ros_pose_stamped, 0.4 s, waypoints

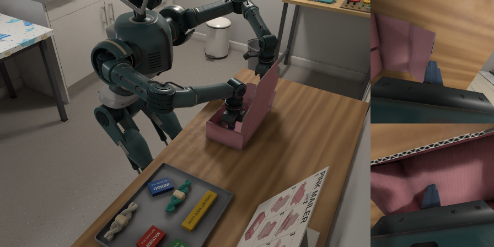R 489 -64 815, 0 -1 -100, 0 100 -1, 0. L 485 261 868, 0 8 -100, 0 100 8, 0. Base. Camera 872 -1025 1682, -41 66 -63, 85 53 0
right_pose: {position: {x: 0.4891, y: -0.0641, z: 0.8149}, orientation: {x: 0.000, y: 1.000, z: -0.003, w: 0.002}}
right_gripper: {position: 0.0000}
left_pose: {position: {x: 0.4854, y: 0.2613, z: 0.8678}, orientation: {x: -0.001, y: 0.999, z: 0.039, w: 0.000}}
left_gripper: {position: 0.0000}
base: {forward: 0.0000, left: 0.0000, turn_left: 0.000}

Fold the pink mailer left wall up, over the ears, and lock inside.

right_pose: {position: {x: 0.4890, y: -0.0644, z: 0.8061}, orientation: {x: 0.000, y: 1.000, z: -0.003, w: 0.000}}
right_gripper: {position: 0.0002}
left_pose: {position: {x: 0.4863, y: 0.2796, z: 0.8385}, orientation: {x: -0.001, y: 0.999, z: 0.035, w: 0.000}}
